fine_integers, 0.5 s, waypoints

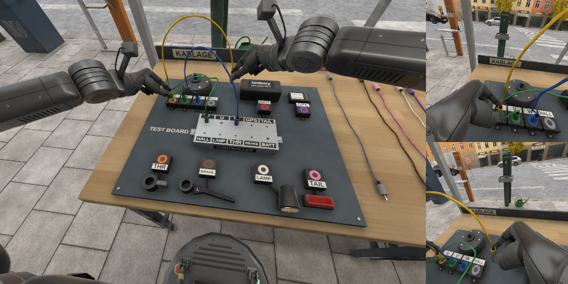R 601 9 131, 4 66 -75, 100 -5 0, 1, tips 14 36 125, 16 58 127, 7 45 66, -10 42 58, -22 41 53. L 574 220 71, 27 -60 -76, -92 -39 -2, 1, tips 15 -35 125, 16 -58 126, 7 -45 66, -10 -42 58, -22 -41 53. Base. Camera 149 11 419, 57 9 -82, 12 -99 -2
60061,944,13057,-18492,-17585,-7083,102,1378,3560,12452,1552,5850,12680,669,4474,6570,-967,4197,5826,-2152,4092,5274,57371,22011,7117,21987,-14585,8326,102,1469,-3541,12463,1562,-5818,12642,657,-4468,6580,-1036,-4174,5826,-2198,-4096,5305,0,0,0

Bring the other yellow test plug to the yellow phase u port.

60011,973,13087,-18490,-17586,-7083,0,1497,4367,12234,1713,4984,12449,669,4473,6580,-975,4193,5830,-2120,4095,5232,57355,22082,6467,21959,-14594,8354,0,1567,-4541,12166,1763,-4661,12240,653,-4469,6505,-1045,-4169,5819,-2162,-4100,5319,-1,3,0
